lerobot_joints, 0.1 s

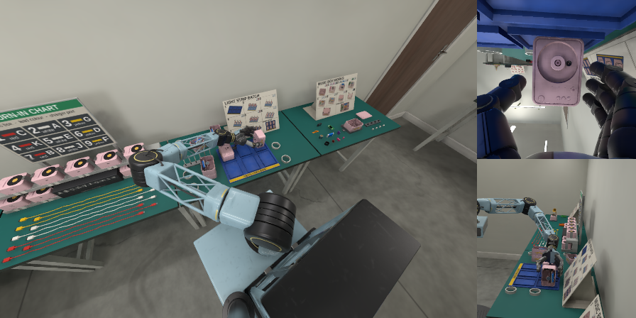R joints -35 90 -66 108 12 26 7, 588 -391 885, -20 -91 -38, 98 -21 0, 101, tips 0 -63 176, 30 61 178, 0 61 178, -30 61 178. Torso joints 552. Camera 1 162 1695, 50 -34 -80, -57 -82 0
{"j1.pos": -35.3, "j2.pos": 90.1, "j3.pos": -65.9, "j4.pos": 108.3, "j5.pos": 12.0, "j6.pos": 25.5, "j7.pos": 7.0, "grip.pos": 66, "thumb_x.pos": 0.0, "thumb_y.pos": -63.1, "thumb_z.pos": 175.8, "index_x.pos": 30.3, "index_y.pos": 61.0, "index_z.pos": 178.5, "middle_x.pos": 0.0, "middle_y.pos": 61.0, "middle_z.pos": 178.4, "ring_x.pos": -30.3, "ring_y.pos": 60.9, "ring_z.pos": 178.3, "t1.pos": 552.3}

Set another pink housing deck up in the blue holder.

{"j1.pos": -35.1, "j2.pos": 90.3, "j3.pos": -65.9, "j4.pos": 108.2, "j5.pos": 12.0, "j6.pos": 25.5, "j7.pos": 6.9, "grip.pos": 66, "thumb_x.pos": 0.0, "thumb_y.pos": -60.8, "thumb_z.pos": 175.8, "index_x.pos": 30.3, "index_y.pos": 60.2, "index_z.pos": 178.5, "middle_x.pos": 0.0, "middle_y.pos": 60.1, "middle_z.pos": 178.4, "ring_x.pos": -30.3, "ring_y.pos": 59.6, "ring_z.pos": 178.2, "t1.pos": 552.2}
